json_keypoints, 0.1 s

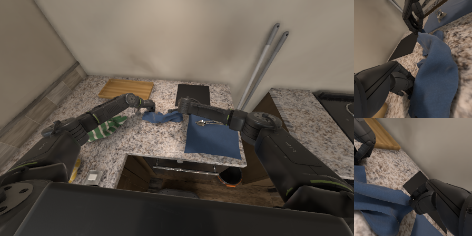R 600 32 964, 10 2 -99, 98 15 10, 0, tips 14 43 100, 17 51 106, 4 46 104, -10 43 102, -23 44 92. L 599 218 925, 5 -6 -100, -66 75 -8, 0, tips 11 -48 102, 18 -39 104, 4 -35 102, -10 -38 102, -23 -40 92. Base. Head 6 54. Camera 126 8 1543, 58 6 -81, 10 -100 0
{"right": {"points": [588.3, 30.0, 1083.6, 590.5, 30.4, 963.2, 610.2, 33.4, 965.2], "thumb": [14.0, 43.0, 100.0], "index": [16.9, 51.2, 105.7], "middle": [4.0, 46.0, 104.4], "ring": [-10.3, 42.7, 102.4], "little": [-23.1, 44.2, 91.7]}, "left": {"points": [593.8, 225.2, 1044.5, 592.7, 225.3, 924.1, 605.8, 210.4, 925.6], "thumb": [11.4, -47.5, 101.7], "index": [18.1, -39.0, 104.3], "middle": [4.1, -34.5, 101.7], "ring": [-10.4, -38.3, 102.4], "little": [-23.3, -39.6, 92.0]}, "base": [0.0, 0.0, 0.000], "head": [0.100, 0.948]}

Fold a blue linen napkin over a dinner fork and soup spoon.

{"right": {"points": [588.8, 30.3, 1083.3, 591.0, 30.8, 962.9, 610.7, 33.7, 964.9], "thumb": [17.3, 64.5, 86.0], "index": [16.4, 29.8, 96.2], "middle": [4.1, 38.7, 100.4], "ring": [-10.3, 43.0, 102.4], "little": [-23.0, 44.4, 91.7]}, "left": {"points": [594.3, 225.7, 1048.9, 593.0, 226.1, 928.5, 606.2, 211.1, 930.0], "thumb": [17.8, -73.7, 83.3], "index": [14.9, -21.5, 95.0], "middle": [4.2, -30.2, 99.7], "ring": [-10.4, -37.6, 102.3]}, "base": [-0.1, 0.0, 0.000]}
